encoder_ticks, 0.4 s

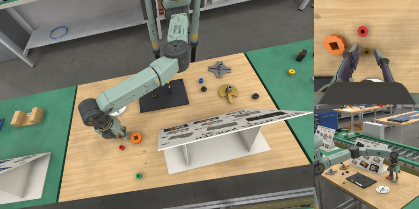R joints 5 98 94 60 81 91 116, 760 -381 25, 0 0 -100, -2 -100 0, 44. Torso joints 608. Base. Camera 1009 -138 674, -50 -6 -86, 13 98 -14
2110,3169,3113,2730,2968,3086,3369,44,608,0,0,2048

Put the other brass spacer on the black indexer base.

2109,3164,3115,2731,2971,3081,3368,4,609,0,0,2048
